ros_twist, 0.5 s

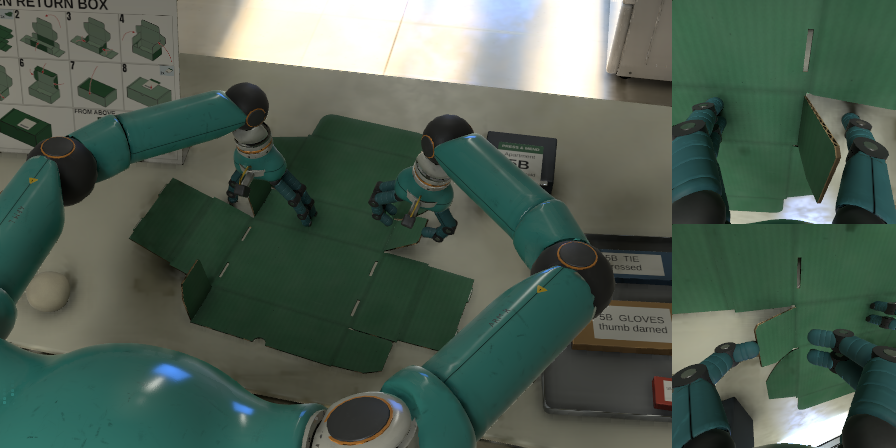R 622 -162 53, 11 27 -96, 10 96 28, 48, tips 0 -34 131, 12 31 131, -12 31 130. L 655 87 15, 5 -3 -100, 13 99 -3, 126, tips 0 75 145, 12 -74 147, -12 -74 146. Base. Camera -245 -333 1061, 63 21 -75, 25 -97 -6

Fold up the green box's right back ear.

right_twist: {linear: {x: -0.004, y: -0.040, z: -0.082}, angular: {x: -0.12, y: 0.02, z: 0.00}}
right_gripper: {position: 0.046}
right_thumb: {thumb_x: 0.000, thumb_y: 0.000, thumb_z: -0.003}
right_index: {index_x: 0.000, index_y: 0.000, index_z: 0.000}
right_middle: {middle_x: 0.000, middle_y: 0.000, middle_z: 0.000}
left_twist: {linear: {x: 0.000, y: 0.000, z: 0.000}, angular: {x: 0.00, y: 0.00, z: 0.00}}
left_gripper: {position: 0.118}
left_thumb: {thumb_x: 0.000, thumb_y: 0.000, thumb_z: 0.000}
left_index: {index_x: 0.000, index_y: 0.000, index_z: 0.000}
left_middle: {middle_x: 0.000, middle_y: 0.000, middle_z: 0.000}
cmd_vel: {linear: {x: 0.000, y: 0.000}, angular: {z: 0.000}}
